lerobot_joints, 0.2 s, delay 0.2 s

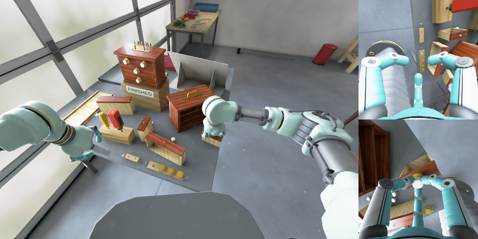R joints 68 36 -83 110 90 -116 -68, 521 -197 957, 31 -18 -93, -95 0 -31, 17, tips 0 -17 144, 14 8 145, -14 8 145. L joints 56 65 -54 137 106 -108 -77, 404 266 1049, 28 -14 -95, 96 7 28, 43, tips 0 30 133, 25 -15 132, -26 -15 133. Torso joints 475. Base. Head -4 47. Camera 106 -4 1511, 68 -5 -73, -7 -100 0
{"right_j1.pos": 68.4, "right_j2.pos": 36.5, "right_j3.pos": -83.1, "right_j4.pos": 109.5, "right_j5.pos": 89.6, "right_j6.pos": -116.0, "right_j7.pos": -68.2, "right_grip.pos": 12, "right_thumb_x.pos": 0.0, "right_thumb_y.pos": -16.8, "right_thumb_z.pos": 144.4, "right_index_x.pos": 13.6, "right_index_y.pos": 8.2, "right_index_z.pos": 144.6, "right_middle_x.pos": -13.9, "right_middle_y.pos": 8.3, "right_middle_z.pos": 144.6, "left_j1.pos": 56.0, "left_j2.pos": 64.5, "left_j3.pos": -54.0, "left_j4.pos": 136.8, "left_j5.pos": 106.2, "left_j6.pos": -108.2, "left_j7.pos": -76.9, "left_grip.pos": 31, "left_thumb_x.pos": 0.0, "left_thumb_y.pos": 30.0, "left_thumb_z.pos": 132.6, "left_index_x.pos": 25.3, "left_index_y.pos": -14.7, "left_index_z.pos": 132.4, "left_middle_x.pos": -25.9, "left_middle_y.pos": -14.6, "left_middle_z.pos": 133.0, "t1.pos": 475.3, "forward.pos": 0.0, "left.pos": 0.0, "turn_left.pos": 0.0, "pan.pos": -4.0, "tilt.pos": 47.0}

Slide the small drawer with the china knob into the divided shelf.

{"right_j1.pos": 59.1, "right_j2.pos": 47.1, "right_j3.pos": -82.1, "right_j4.pos": 120.2, "right_j5.pos": 54.7, "right_j6.pos": -96.6, "right_j7.pos": -97.8, "right_grip.pos": 15, "right_thumb_x.pos": 0.0, "right_thumb_y.pos": 10.7, "right_thumb_z.pos": 126.5, "right_index_x.pos": -20.3, "right_index_y.pos": -12.2, "right_index_z.pos": 113.7, "right_middle_x.pos": 19.9, "right_middle_y.pos": -11.7, "right_middle_z.pos": 113.8, "left_j1.pos": 56.0, "left_j2.pos": 64.5, "left_j3.pos": -54.0, "left_j4.pos": 136.8, "left_j5.pos": 106.2, "left_j6.pos": -108.2, "left_j7.pos": -76.9, "left_grip.pos": 30, "left_thumb_x.pos": 0.0, "left_thumb_y.pos": 30.2, "left_thumb_z.pos": 132.6, "left_index_x.pos": 25.5, "left_index_y.pos": -15.0, "left_index_z.pos": 133.1, "left_middle_x.pos": -26.0, "left_middle_y.pos": -14.7, "left_middle_z.pos": 132.9, "t1.pos": 475.3, "forward.pos": 0.1, "left.pos": 0.2, "turn_left.pos": 0.0, "pan.pos": -4.1, "tilt.pos": 47.0}
